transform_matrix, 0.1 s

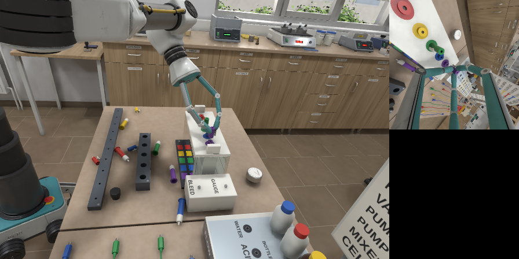R 526 -587 185, 13 -68 -72, -6 -73 68, 10, tips 0 -9 199, 11 6 199, -11 6 199. Base. Camera 151 -961 526, 54 63 -55, 80 -59 10
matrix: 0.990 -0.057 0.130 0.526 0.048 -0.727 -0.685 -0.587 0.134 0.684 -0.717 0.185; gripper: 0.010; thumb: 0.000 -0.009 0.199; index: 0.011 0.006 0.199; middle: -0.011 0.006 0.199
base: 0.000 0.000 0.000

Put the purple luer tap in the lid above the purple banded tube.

matrix: 0.989 -0.062 0.134 0.527 0.048 -0.726 -0.686 -0.587 0.139 0.685 -0.715 0.183; gripper: 0.000; thumb: 0.000 -0.008 0.198; index: 0.001 0.004 0.196; middle: -0.003 0.004 0.196
